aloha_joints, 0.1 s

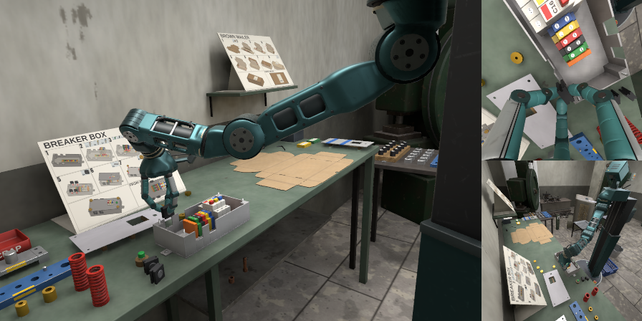R joints -51 58 46 -39 -103 -102, 474 396 89, -8 -3 -100, -79 61 5, 15, tips 0 -14 150, 17 10 153, -11 6 150. Torso joints 674. Base. Camera -351 553 433, 87 -42 -27, -44 -89 -6
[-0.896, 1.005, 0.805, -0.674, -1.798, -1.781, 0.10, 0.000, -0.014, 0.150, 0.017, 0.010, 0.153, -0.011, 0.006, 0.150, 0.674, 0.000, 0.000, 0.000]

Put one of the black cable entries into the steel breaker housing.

[-0.896, 1.003, 0.778, -0.669, -1.780, -1.763, 0.00, 0.000, -0.010, 0.148, 0.003, 0.002, 0.145, -0.003, 0.002, 0.145, 0.674, 0.000, 0.000, 0.000]
